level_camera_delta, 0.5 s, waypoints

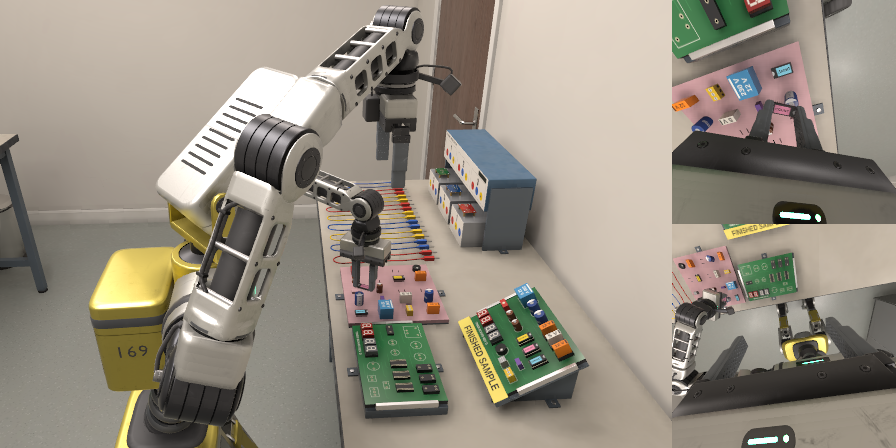R 89 317 822, 0 100 0, 12 0 -99, 110. L 75 730 1105, 0 100 0, -90 0 44, 30. Base. Camera 793, 0 46 89, 100 -1 0

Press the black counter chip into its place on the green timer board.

R500500500 L522500411500599500471 B500500500
